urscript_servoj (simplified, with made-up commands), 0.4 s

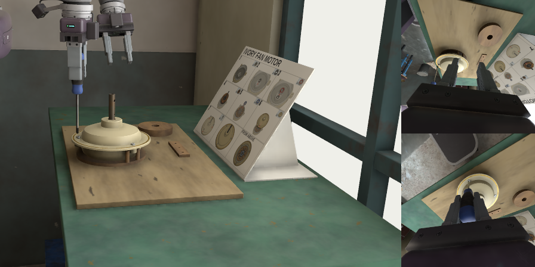R joints -40 10 38 112 -1 20 59, 289 0 1030, 0 0 -100, 32 95 0, 27. L joints 23 4 73 65 35 50 -139, 418 233 1029, 8 -44 -89, 100 0 9, 42. Torso joints 837. Base. Camera 199 -1208 1238, 29 92 -27, 96 -29 6
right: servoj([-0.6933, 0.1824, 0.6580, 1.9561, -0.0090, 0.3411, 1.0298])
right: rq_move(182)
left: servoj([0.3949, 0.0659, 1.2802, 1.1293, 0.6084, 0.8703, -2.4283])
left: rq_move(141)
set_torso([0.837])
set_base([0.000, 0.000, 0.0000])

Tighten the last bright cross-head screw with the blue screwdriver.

right: servoj([-0.6939, 0.1861, 0.6512, 1.9523, 0.0047, 0.3480, 0.1188])
right: rq_move(255)
